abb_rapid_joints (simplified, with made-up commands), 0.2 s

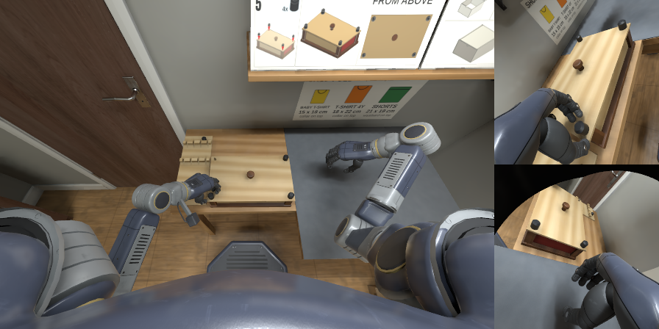R joints 42 27 -6 86 44 -115 -86, 416 -337 148, 0 0 -100, 38 92 0, 42, tips 15 18 124, 21 75 126, 4 76 126, -13 76 122, -27 78 110. L joints -43 -28 35 122 35 -64 -30, 324 136 104, 2 -4 -100, -76 65 -4, 36, tips 15 -22 124, 24 -73 125, 6 -72 125, -10 -41 66, -21 -39 59. Torso joints 660. Base. Head 0 60. Camera 99 0 724, 50 0 -87, 0 -100 0
T_ROB_R: MoveAbsJ [42.4,26.7,-6.2,85.8,43.6,-115.4,-86.1], v10, fine, tool0;
T_ROB_R: g_MoveTo 42.5;
T_ROB_R: Set_thumb [15.2,17.9,124.2];
T_ROB_R: Set_index [21.4,75.3,125.6];
T_ROB_R: Set_middle [4.3,75.5,125.5];
T_ROB_R: Set_ring [-12.8,75.7,121.6];
T_ROB_R: Set_little [-27.5,77.6,109.6];
T_ROB_L: MoveAbsJ [-43.1,-28.0,34.5,122.3,35.3,-63.6,-29.6], v10, fine, tool0;
T_ROB_L: g_MoveTo 35.7;
T_ROB_L: Set_thumb [15.0,-21.8,124.0];
T_ROB_L: Set_index [24.0,-72.7,125.0];
T_ROB_L: Set_middle [6.2,-72.3,125.1];
T_ROB_L: Set_ring [-10.0,-40.8,65.6];
T_ROB_L: Set_little [-21.3,-39.2,59.3];
Set_torso [660.0];
Set_base [0.0,0.0,0.0];
Set_head [0.1,60.1];

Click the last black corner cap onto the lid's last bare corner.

T_ROB_R: g_MoveTo 42.4;
T_ROB_R: Set_thumb [15.3,18.0,124.2];
T_ROB_R: Set_middle [4.4,75.5,125.6];
T_ROB_R: Set_ring [-12.8,75.4,121.5];
T_ROB_R: Set_little [-27.4,77.7,109.6];
T_ROB_L: MoveAbsJ [-43.3,-26.5,36.4,124.2,35.3,-67.3,-29.2], v80, fine, tool0;
T_ROB_L: g_MoveTo 35.3;
T_ROB_L: Set_thumb [15.2,-21.7,124.0];
T_ROB_L: Set_index [23.9,-71.3,125.0];
T_ROB_L: Set_middle [6.1,-72.4,125.1];
T_ROB_L: Set_ring [-10.1,-40.8,65.7];
T_ROB_L: Set_little [-21.0,-39.3,59.4];
Set_base [0.0,-0.2,0.0];
